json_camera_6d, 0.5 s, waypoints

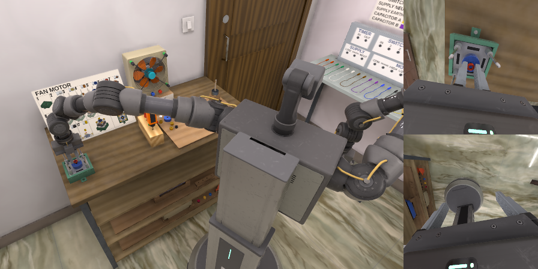R 560 144 1118, -3 74 68, 81 41 -42, 110. L -568 111 1140, -2 74 68, 84 -35 41, 17. Base. Camera 1762, 2 -74 -67
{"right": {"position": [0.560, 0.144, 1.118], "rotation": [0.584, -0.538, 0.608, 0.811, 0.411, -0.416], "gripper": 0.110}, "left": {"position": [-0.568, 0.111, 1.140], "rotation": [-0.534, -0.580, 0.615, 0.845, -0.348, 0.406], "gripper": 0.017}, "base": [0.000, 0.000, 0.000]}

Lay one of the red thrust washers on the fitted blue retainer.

{"right": {"position": [0.560, 0.145, 1.118], "rotation": [0.584, -0.538, 0.608, 0.811, 0.411, -0.416], "gripper": 0.110}, "left": {"position": [-0.567, 0.115, 1.143], "rotation": [-0.535, -0.581, 0.614, 0.845, -0.348, 0.407], "gripper": 0.009}, "base": [0.000, 0.000, 0.000]}
